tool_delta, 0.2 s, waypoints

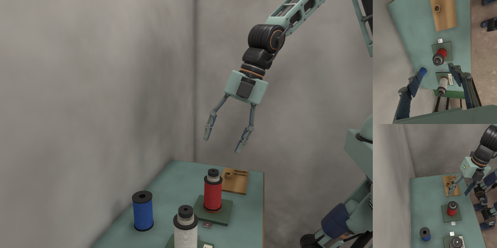R 102 211 589, -34 94 -3, 91 32 -27, 80. Camera 437, 0 27 96, 100 0 0

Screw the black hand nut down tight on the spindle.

R505510483510495498505
